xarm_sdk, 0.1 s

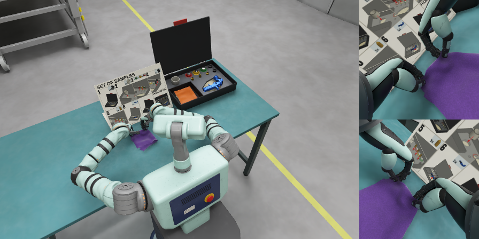R 562 -38 23, -14 20 -97, 97 21 -10, 1, tips 13 33 103, 18 46 105, 3 47 104. L 570 43 11, -4 -18 -98, -95 31 -2, 0, tips 14 -38 102, 18 -48 104, 4 -46 102. Base. Camera -364 270 1180, 57 -34 -75, -51 -86 0
right.set_servo_cartesian([562.2, -37.5, 22.8, -174.0, -12.7, 101.1])
right.set_gripper_position(9)
right.move_thumb(13.3, 33.4, 103.2)
right.move_index(17.8, 46.4, 105.0)
right.move_middle(3.1, 47.4, 104.4)
left.set_servo_cartesian([569.5, 43.5, 10.7, -178.6, -10.7, -108.5])
left.set_gripper_position(0)
left.move_thumb(14.0, -37.6, 101.7)
left.move_index(17.9, -48.4, 104.3)
left.move_middle(3.8, -46.0, 102.4)
base.move(0.0, 0.0, 0.0)

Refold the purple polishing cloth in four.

right.set_servo_cartesian([561.9, -37.0, 23.2, -174.3, -14.1, 101.1])
right.set_gripper_position(0)
right.move_thumb(13.7, 38.3, 101.6)
right.move_index(17.0, 42.1, 103.8)
right.move_middle(3.3, 46.3, 104.2)
left.set_servo_cartesian([567.8, 43.8, 13.0, -178.9, -10.8, -108.4])
left.move_thumb(15.0, -47.6, 97.7)
left.move_index(17.4, -39.2, 100.8)
left.move_middle(3.8, -44.7, 103.0)
base.move(0.0, 0.1, 0.0)
